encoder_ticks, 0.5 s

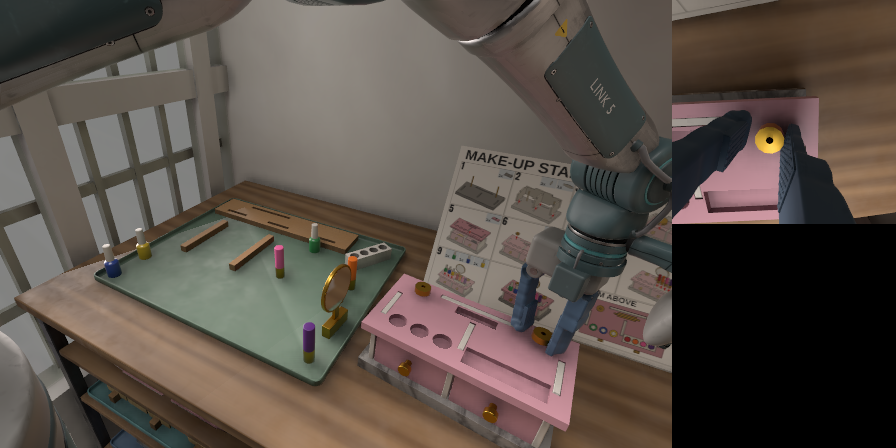R joints 39 62 63 -1 54 163, 581 -450 110, 0 -1 -100, -38 -93 1, 32. Torso joints 298. Base. Camera 111 -376 483, 75 44 -49, 52 -85 4
2493,2754,2764,2042,2665,3905,32,298,0,0,2048

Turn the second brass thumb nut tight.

2486,2777,2715,2047,2695,3193,32,298,0,0,2048
